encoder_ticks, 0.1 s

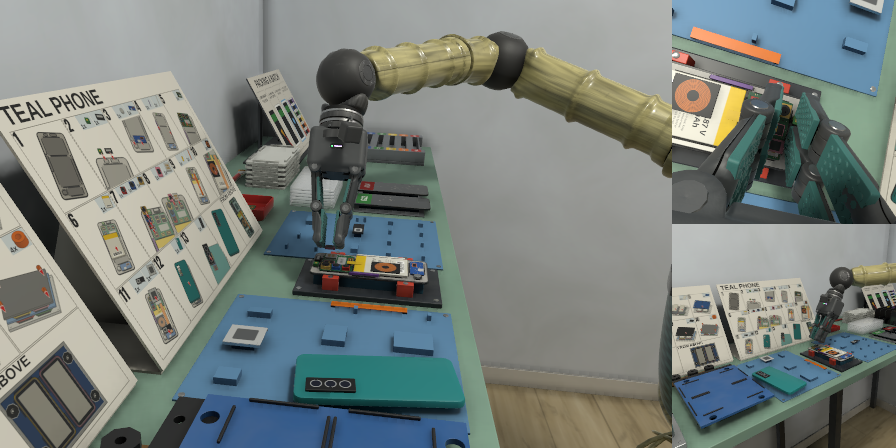R joints 108 18 83 99 -55 -61 -37, 636 225 70, -18 48 -86, 93 36 0, 14. Torso joints 442. Camera 309 860 338, 42 -84 -34, -89 -46 4
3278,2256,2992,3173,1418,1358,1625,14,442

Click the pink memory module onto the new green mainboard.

3276,2245,2990,3174,1413,1371,1635,8,442
